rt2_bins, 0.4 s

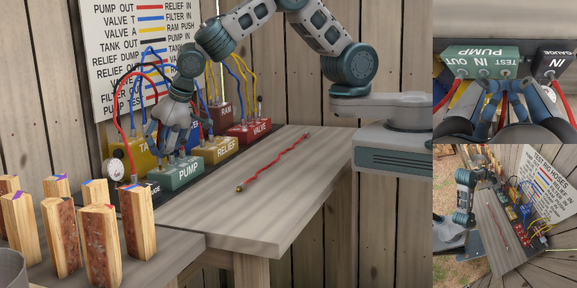R 574 416 106, 43 7 -90, 48 82 30, 6, tips 0 -9 156, 9 0 156, 0 17 157, -16 0 157. Base. Camera -335 1281 445, 62 -74 -26, -78 -63 -7

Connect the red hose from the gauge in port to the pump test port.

0 128 128 123 128 128 128 255 128 128 128 128 128 128 128 128 128 128 128 128 128 128 128
